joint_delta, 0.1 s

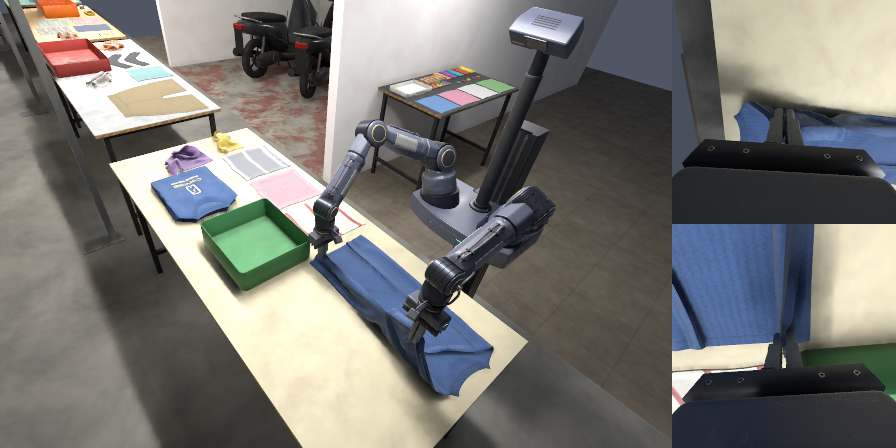R joints 11 62 6 69 -33 51 -77, 594 -254 45, 0 0 -100, 100 0 0, 5. L joints 1 58 -1 46 -20 67 3, 686 250 200, 15 0 -99, -1 -100 0, 4. Torso joints 585. Base. Camera 1254 502 1045, -53 -56 -64, -77 64 8

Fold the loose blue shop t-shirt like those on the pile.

R500500500500500500500499 L496456496581496461514496 B500500500
